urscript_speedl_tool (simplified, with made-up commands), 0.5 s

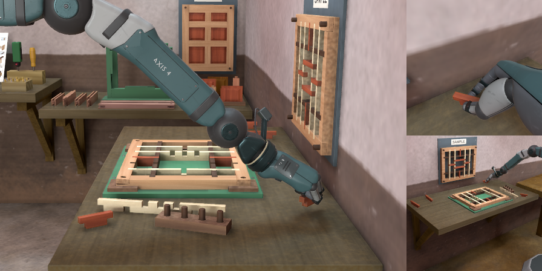R 221 376 1099, 40 70 59, 74 13 -66, 1, tips 15 34 124, 16 56 125, 7 44 70. Base. Camera 413, 0 22 97, 100 -1 0

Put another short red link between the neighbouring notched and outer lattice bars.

speedl(in_tool([0.033, -0.080, -0.060, 0.04, -0.03, -0.06]), a=5)
rq_move(255)
set_thumb([0.000, 0.000, 0.000])
set_index([0.000, 0.000, 0.000])
set_middle([0.000, 0.000, -0.006])
set_base([0.000, 0.000, 0.000])
